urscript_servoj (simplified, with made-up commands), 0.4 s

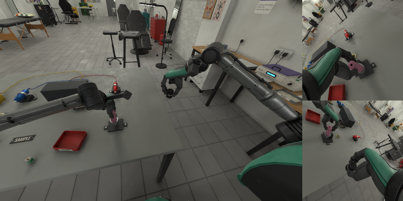R joints 42 66 -19 118 78 -77 2, 480 -254 995, 0 -1 -100, 82 58 0, 23, tips 16 27 124, 24 65 125, 7 66 125, -10 43 56, -22 42 51. L joints 86 33 -88 107 45 -76 74, 525 18 892, 0 -2 -100, -100 10 0, 20, tips 16 -30 124, 25 -66 125, 6 -65 125, -10 -43 56, -22 -41 51. Torso joints 234. Base. Head -20 34. Camera 144 -29 1292, 69 -28 -67, -33 -94 5
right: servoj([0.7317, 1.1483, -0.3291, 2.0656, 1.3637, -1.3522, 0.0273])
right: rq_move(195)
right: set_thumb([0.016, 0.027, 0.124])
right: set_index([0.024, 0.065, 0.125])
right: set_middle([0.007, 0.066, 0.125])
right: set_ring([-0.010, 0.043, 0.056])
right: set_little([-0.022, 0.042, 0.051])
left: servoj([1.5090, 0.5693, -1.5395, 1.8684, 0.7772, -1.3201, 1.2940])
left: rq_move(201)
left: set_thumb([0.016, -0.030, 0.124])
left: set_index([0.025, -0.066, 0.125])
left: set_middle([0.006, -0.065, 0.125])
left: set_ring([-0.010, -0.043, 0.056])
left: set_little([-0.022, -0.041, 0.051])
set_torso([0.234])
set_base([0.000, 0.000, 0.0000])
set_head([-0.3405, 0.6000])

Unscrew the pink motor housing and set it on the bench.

right: servoj([0.7295, 1.1528, -0.3237, 2.0681, 1.3686, -1.3511, 0.0272])
right: rq_move(236)
right: set_thumb([0.017, 0.041, 0.121])
right: set_index([0.023, 0.058, 0.123])
right: set_middle([0.006, 0.058, 0.122])
left: servoj([1.4855, 0.2457, -1.4978, 1.5849, 0.7880, -1.8996, 2.0041])
left: rq_move(240)
left: set_thumb([0.021, -0.063, 0.110])
left: set_index([0.021, -0.047, 0.119])
left: set_middle([0.005, -0.046, 0.116])
left: set_little([-0.021, -0.041, 0.051])
set_base([0.000, 0.000, -0.0004])
